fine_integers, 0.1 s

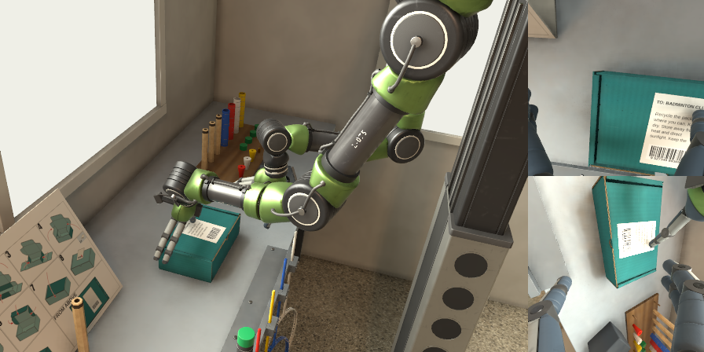R 412 -73 161, 50 -3 -87, 87 -1 50, 122, tips 0 -70 146, 12 69 147, -12 69 147. L 569 38 81, 17 9 -98, 0 -100 -9, 126, tips 0 102 128, 12 -102 128, -12 -101 130. Base. Camera 134 1006 920, 19 -84 -51, -96 -27 9
41184,-7253,16087,19397,19015,4899,12176,0,-6982,14606,1152,6913,14713,-1151,6896,14697,56928,3842,8149,-30445,97,-2595,12610,0,10192,12776,1152,-10250,12841,-1152,-10055,12975,0,0,0

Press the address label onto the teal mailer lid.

40502,-7781,16609,19400,19011,4859,12610,0,-7503,14510,1152,7388,14621,-1152,7389,14645,56921,3532,6962,-30414,112,-2653,12610,0,10254,12627,1151,-10218,12813,-1152,-10208,12836,-1,-8,-2
